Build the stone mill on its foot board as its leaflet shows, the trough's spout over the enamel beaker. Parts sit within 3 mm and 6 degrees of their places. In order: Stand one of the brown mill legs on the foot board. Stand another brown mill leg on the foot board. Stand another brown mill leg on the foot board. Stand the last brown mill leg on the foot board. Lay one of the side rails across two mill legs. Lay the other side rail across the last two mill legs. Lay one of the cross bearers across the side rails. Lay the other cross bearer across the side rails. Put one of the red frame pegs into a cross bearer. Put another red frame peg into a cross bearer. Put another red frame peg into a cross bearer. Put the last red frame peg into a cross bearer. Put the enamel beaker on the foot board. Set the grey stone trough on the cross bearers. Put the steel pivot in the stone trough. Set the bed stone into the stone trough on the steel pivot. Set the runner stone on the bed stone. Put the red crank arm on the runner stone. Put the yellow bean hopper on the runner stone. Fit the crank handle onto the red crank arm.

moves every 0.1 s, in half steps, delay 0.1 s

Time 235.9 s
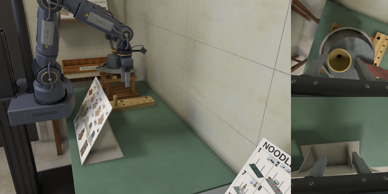C524 R478604521500600500534500406060e411509503 L449599680517598512557500418072e370513651

L494474428499516504500
L502506411500520506500
L507530405500522506500
L510542403498524506491
L509540405498524506487
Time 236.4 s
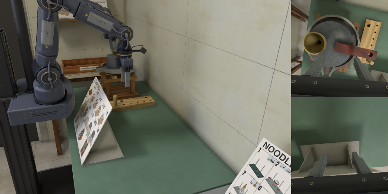C524 R478604521500600500534500406060e411509503 L449599659515599509543502410062e368511648

L509540405498524506500
L508540403497524508496
L508540407498522506500
L508542407498524506497
L507550411498524506500
